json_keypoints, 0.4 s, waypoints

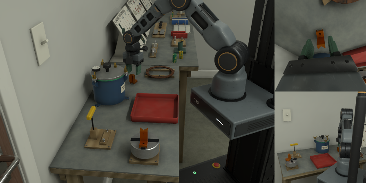R 340 -409 68, -1 0 -100, -64 77 0, 44. Base. Camera 783 845 679, -30 -82 -48, -93 36 -4
{"arm": {"points": [341.0, -409.3, 187.6, 360.8, -434.1, 67.5, 320.0, -384.8, 67.6]}, "base": [0.0, 0.0, 0.000]}

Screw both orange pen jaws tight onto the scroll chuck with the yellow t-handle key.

{"arm": {"points": [356.0, -399.4, 150.1, 375.9, -424.2, 30.1, 335.0, -374.8, 30.2]}}
